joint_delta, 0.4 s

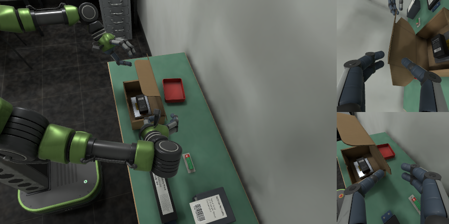R joints 20 15 71 52 -111 -8, 584 -195 210, 53 66 -53, 84 -50 21, 36, tips 0 -27 145, 12 25 147, -12 26 147. L joints 10 -10 95 44 -72 -61, 514 104 217, 66 -74 -11, -25 -7 -97, 36, tips 0 27 145, 12 -26 146, -12 -26 146. Torso joints 836. Base. Camera 427 -537 876, 22 47 -86, 96 -27 10

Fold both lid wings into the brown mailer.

R500500500500500501499t500501501i500500500m500500500 L547586453507301747500t500499500i500500500m500500500 B500500500
